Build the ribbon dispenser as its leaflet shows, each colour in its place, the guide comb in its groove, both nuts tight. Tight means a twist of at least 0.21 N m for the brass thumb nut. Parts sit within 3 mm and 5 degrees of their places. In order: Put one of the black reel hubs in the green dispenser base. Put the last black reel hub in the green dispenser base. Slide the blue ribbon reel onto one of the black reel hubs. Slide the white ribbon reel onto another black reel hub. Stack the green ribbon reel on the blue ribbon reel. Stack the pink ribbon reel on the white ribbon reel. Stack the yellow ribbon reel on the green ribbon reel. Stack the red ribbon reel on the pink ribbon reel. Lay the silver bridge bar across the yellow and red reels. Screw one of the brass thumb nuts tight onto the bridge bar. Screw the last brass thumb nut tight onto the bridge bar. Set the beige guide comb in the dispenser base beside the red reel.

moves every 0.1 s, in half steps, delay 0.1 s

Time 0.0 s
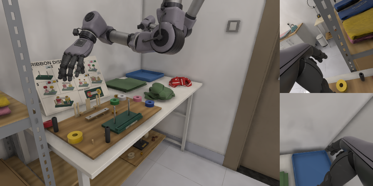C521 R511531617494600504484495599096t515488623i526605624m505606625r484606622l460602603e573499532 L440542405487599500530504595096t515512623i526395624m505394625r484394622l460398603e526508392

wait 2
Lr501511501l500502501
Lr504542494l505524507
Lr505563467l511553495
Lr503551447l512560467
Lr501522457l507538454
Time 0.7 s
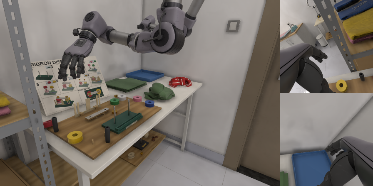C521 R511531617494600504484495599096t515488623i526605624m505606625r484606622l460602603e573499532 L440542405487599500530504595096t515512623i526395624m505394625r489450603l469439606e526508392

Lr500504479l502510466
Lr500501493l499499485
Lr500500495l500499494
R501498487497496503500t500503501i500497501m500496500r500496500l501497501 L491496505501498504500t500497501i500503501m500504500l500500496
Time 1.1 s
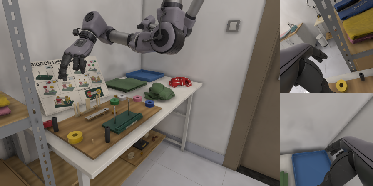C521 R511531617494600504484495599096t515488623i526605624m505606625r484606622l460602603e573499532 L440542405487599500530504595096t515512623i526395624m505394625r489461569l473462563e526508392

R503494463494492507500t500507501i499493501m500493500r501493500l501495503 L480490514502496510500t500493501i499507501m500507500
R508492437491486510500t500510501i499490501m500490500r501490500l502493503 L466484524503492518500t500490501i499510501m500510500
R508490415486478514500t500511500i499490500m500489500r501490500l501494503 L453478533505490524500t500489501i499510500m500511500
R509488402483474517500t500510500i499490500m500489500r501490500l501495502 L444474539506488528500t500490500i499510500m500511500
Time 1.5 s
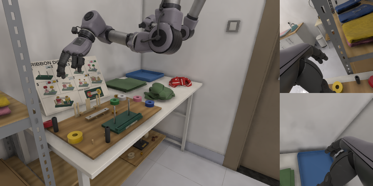C521 R512529604487599497475500597082t515498624i525595626m505596625r485596622l462595607e580503526 L432539409476597501524505597082t515502624i525405626m505404625r489460566l473462560e522508398

R509486396479474519500t500510500i499490500m500489500r501490500l501494502 L440472540507488529500t500489500i499510500m500511500
R510486393479472519500t500511500i499490500m500489500r501489500l502492502 L440470540506488532500t500489500i499510500m500511500
R509488396479472519500t500512500i499490500m500489500r501489500l502491501 L441472542506488532500t500489500i499510500m500511500
R509488396477472519500t500511500i499489500m500489500r501489500l502490501 L439472543508486531500t500489500i499510500m500511500
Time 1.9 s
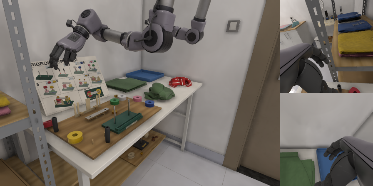C521 R513527584478596483458507591059t515510624i524583626m505584625r486584622l463587609e594507518 L420533417457590502515505599059t515490625i524417626m505417625r489460566l473462560e516508407

R508488398477472519500t500510500i499489500m500489500r501489500l502490500 L439472541508488531500t500490500i499510500m500510500
R509488400480472521500t500509500i500495500m500495500r500495500l502490500 L441474542505488530500t500492500i500505500m500505500
R510488399480472521500t500502500i500495500m500495500r500495500l501495500 L445476541505488530500t500497500i500504500m500503500
R508488398478472521500t500503500m500497500r500497500l501495500 L451478534506490526500t500501500
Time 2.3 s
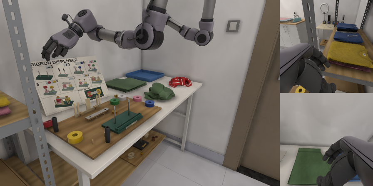C521 R515524562470589465440511579036t515522624i523573626m505573625r487573622l466574609e606507511 L407528426438579501505502600037t515479625i523427626m505427625r489460566l473462560e508506417

R508488398477470519500i500497499m500499499 L464484524505494518500t500496499i500505499m500504499r500500499l500500499
R507488396477470519500t501512497i499493498m500497499 L480492514502496510500t500498500i500501500m500501500r500499500l500501500
R508488398480472521500t500502500i500499500m500499500 L491496505r500500501
R507490396480472521500t500505499i500497500l500499500 L498498501501500502500r500500501
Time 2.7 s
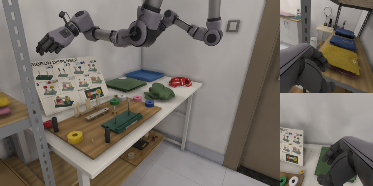C521 R516521540468578446423512563025t516528623i522567624m505569625r487570622l467571609e615506503 L400524430430571500500501600032t515477624i523430625m505430625r489460566l473463559e505504420

R506490395479472519500t499496502i500503501 Li500499500l500499500
R506488395479472519500
R505488395480472521500
R505488395479472519500t500499500
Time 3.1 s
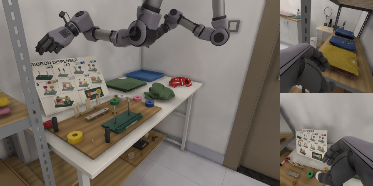C521 R518518517470565430411508545029t515525625i522569625m505569625r487570622l467570609e618505490 L400524430429571500500500600034t515477625i523429626m505429625r489460567l473462559e505504420

R506490399481474518500
R504492417484480515500
R503494435487484511500
R502494461492490507500
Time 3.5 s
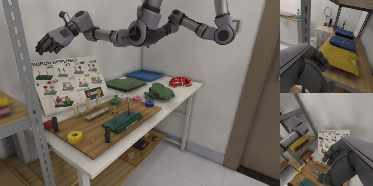C521 R520515497476553419404501530029t515525625i522569626m505569625r487570622l467570609e615503475 L400524430429571500500500600034t515477625i523428626m505429625r489460567l473462559e505504420

R500498483
R501500497498498501500
hold
hold
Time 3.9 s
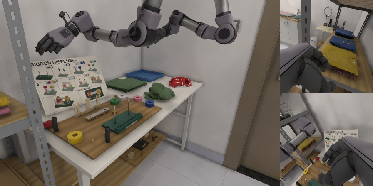C521 R520515493477550416403500526029t515525625i522569626m505569625r487570622l467570609e614503474 L400524430429571500500500600034t515477625i523428626m505429625r489460567l473462559e505504420

hold
B497498500
B489491500
L502502499 B478482500
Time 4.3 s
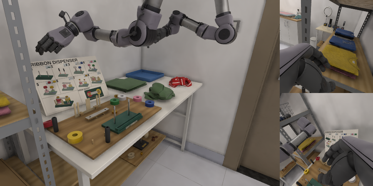C521 R523515494477550416403500526029t515525625i522569626m505569625r487570622l467570609e617503474 L403524430429571500500500600034t515477625i523428626m505429625r489460567l473462559e507504420

B467474500
B459468500
B454463500
B452462501
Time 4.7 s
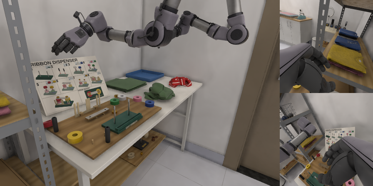C521 R546515495478550416403500526029t515525625i522569626m505569625r487570622l467570609e637503476 L426524432429571500500500600034t515477625i523428626m505429625r489460567l473462559e528504421

R498500501 B453462501
B455464500
B462470500
B471477500
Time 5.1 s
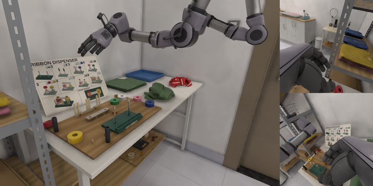C521 R569515496478550416403500526029t515525625i522569626m505569625r487570622l467570609e661503477 L449524433429571500500500600034t515477625i523428626m505429625r489460567l473462559e552504423

B481485500
hold
hold
hold
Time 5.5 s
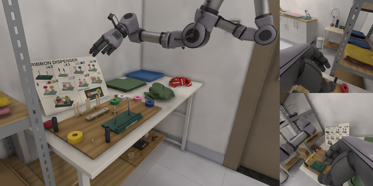C521 R573515497477550416403500526029t515525625i522569626m505569625r487570622l467570609e668503477 L453524433429571500500500600034t515477625i523428626m505429625r489460567l473462559e558504423

hold
hold
hold
hold
R500506500 L500506500
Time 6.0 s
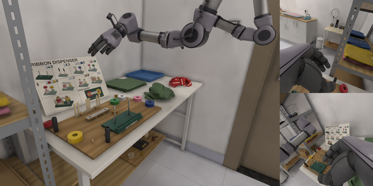C521 R573515497477550416403500526029t515525625i522569626m505569625r487570622l467570609e667503477 L453524433429571500500500600034t515477625i523428626m505429625r489460567l473462559e558504423

R500516500e500516500 L500516500e500516500
R500526500e500530500 L500526500e500530500
R500534500e500540500 L500536500e500540500
R500544500e500540500 L500544500e500542500
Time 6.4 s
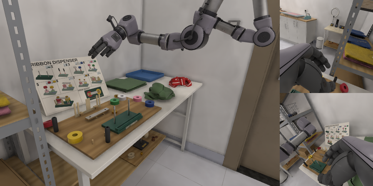C521 R573520497477550416403500526029t515525625i522569626m505569625r487570622l467570609e667508477 L453530433429571500500500600034t515477625i523428626m505429625r489460567l473462559e558510423

R500554500e503542501 L500552500e502544499
R500552500e503542501 L500552500e502544499
R500544500e500542500 L500544500e500542500
R500540500e500542500 L500540500e500542500
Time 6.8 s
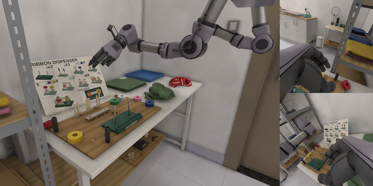C521 R573530497478550416403500526029t515525625i522569626m505569625r487570622l467570609e668517478 L453539433429571500500500600034t515477625i523428626m505429625r489460567l473462559e558519423

R500542500e500542500 L500542500e500542500
R500542500e500542500 L500544500e500542500
R500540500e500542500 L500540500e500542500
R500542500e500542500 L500542500e500544500
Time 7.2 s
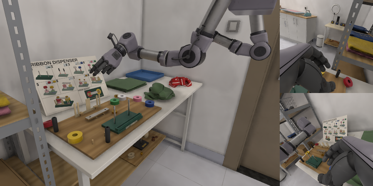C521 R573540497477550416403500526029t515525625i522569626m505569625r487570622l467570609e668526478 L453549433429571500500500600034t515477625i523428626m505429625r489460567l473462559e558528423

R500542500e500542500 L500544500e500542500
R500540500e500540500 L500540500e500542500
R500542500e500542500 L500540500e500542500
R500542500e500542500 L500542500e500542500
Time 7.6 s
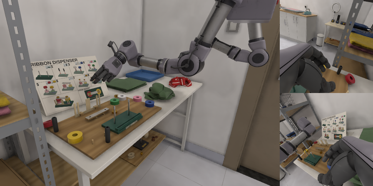C521 R573548497477550416403500526029t515525625i522569626m505569625r487570622l467570609e668535478 L453557433429571500500500600034t515477625i523428626m505429625r489460567l473462559e558537423

R500542500e500542500 L500542500e500542500
R500542500e500542500 L500542500e500542500
R500542500e500542500 L500542500e500542500
R500540500e500542500 L500540500e500542500
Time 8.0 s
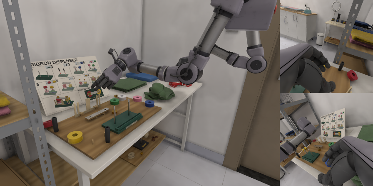C521 R573558497477550416403500526029t515525625i522569626m505569625r487570622l467570609e668544478 L453567433429571500500500600034t515477625i523428626m505429625r489460567l473462559e558546423

R500538500e500542500 L500538500e500542500
R500538500e499542498 L500538500e500542500
R500532500e497542499 L500532500e498540501
R500524500e497536499 L500524500e498534501
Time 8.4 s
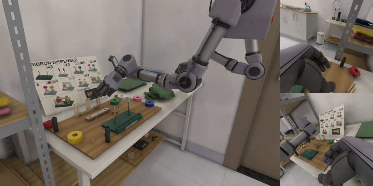C521 R573566497477550416403500526029t515525625i522569626m505569625r487570622l467570609e668553477 L453575433429571500500500600034t515477625i523428626m505429625r489460567l473462559e558555423

R500512500e498518501 L500512500e500518500
hold
hold
hold
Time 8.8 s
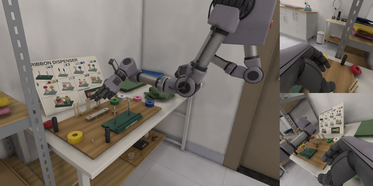C521 R573567497477550416403500526029t515525625i522569626m505569625r487570622l467570609e667555477 L453576433429571500500500600034t515477625i523428626m505429625r489460567l473462559e558557423

hold
L489508483
L475514463500502500500
L459520443500506500500
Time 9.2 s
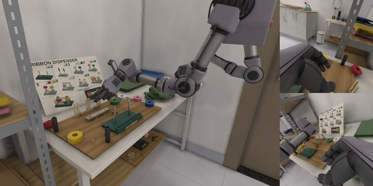C521 R573567497477550416403500526029t515525625i522569626m505569625r487570622l467570609e667555477 L450578430429571500501500600034t515477625i523428626m505429625r489460567l473462559e556557420

L449528430500506500500
L446530422500506500500
L446530420500506500500
L446530422500506500500
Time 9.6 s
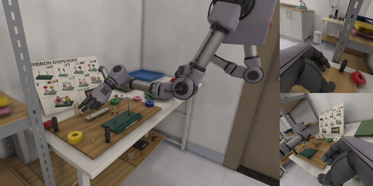C521 R573567497477550416403500526029t515525625i522569626m505569625r487570622l467570609e667555477 L438585412429571504506500600034t515477625i523428626m505429625r489460567l473462559e549555407

L451528429500506500500
L461520444
L472514461500502500500
L486508480500502500500
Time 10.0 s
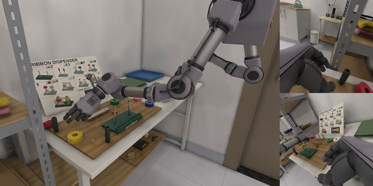C521 R573567497477550416403500526029t515525625i522569626m505569625r487570622l467570609e667555477 L430589401429571506508500600034t515477625i523428626m505429625r489460567l473462559e543552399

hold
hold
hold
L485508501
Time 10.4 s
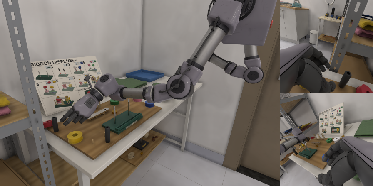C521 R573567497477550416403500526029t515525625i522569626m505569625r487570622l467570609e667555477 L430589401429571506509500600034t515477625i523428626m505429625r489460567l473462559e543551399

L469516503
L455520507
L453520505
L461520504
